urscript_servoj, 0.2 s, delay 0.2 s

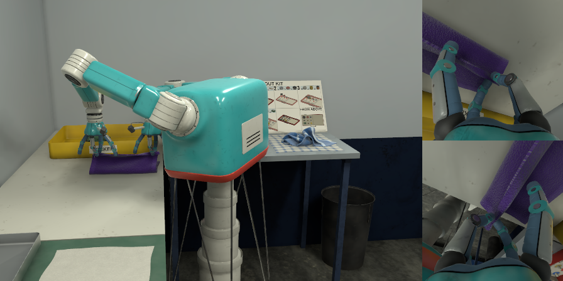R joints 85 25 -71 117 -94 92 3, 299 -10 84, -1 1 -100, 26 -97 -1, 0, tips 0 -4 123, 75 0 122, 0 9 121, -76 0 122. L joints 114 35 -115 89 -59 59 165, 484 102 86, -1 0 -100, -26 97 1, 1, tips 0 5 123, 75 0 122, 0 -10 123, -75 0 122. Torso joints 379. Base. Camera -632 1341 573, 43 -86 -26, -89 -45 0
servoj([1.4892, 0.4295, -1.2422, 2.0395, -1.6351, 1.6099, 0.0549]) # right
rq_move(255) # right
set_thumb([0.000, -0.004, 0.123]) # right
set_index([0.075, 0.000, 0.122]) # right
set_middle([0.000, 0.009, 0.121]) # right
set_ring([-0.076, 0.000, 0.122]) # right
servoj([1.9976, 0.6145, -2.0070, 1.5516, -1.0250, 1.0303, 2.8810]) # left
rq_move(254) # left
set_thumb([0.000, 0.005, 0.123]) # left
set_index([0.075, 0.000, 0.122]) # left
set_middle([0.000, -0.010, 0.123]) # left
set_ring([-0.075, 0.000, 0.122]) # left
set_torso([0.379])
set_base([0.000, 0.000, 0.0000])

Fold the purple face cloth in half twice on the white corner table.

servoj([1.3928, 0.6241, -1.2644, 2.0887, -1.6826, 1.5727, -0.1068]) # right
set_thumb([0.000, 0.024, 0.098]) # right
set_middle([0.000, -0.028, 0.086]) # right
set_ring([-0.075, 0.000, 0.122]) # right
servoj([1.9107, 0.3834, -1.9622, 1.2199, -0.9852, 1.0988, 2.8172]) # left
rq_move(255) # left
set_thumb([0.000, -0.024, 0.097]) # left
set_index([0.076, 0.000, 0.122]) # left
set_middle([0.000, 0.030, 0.084]) # left
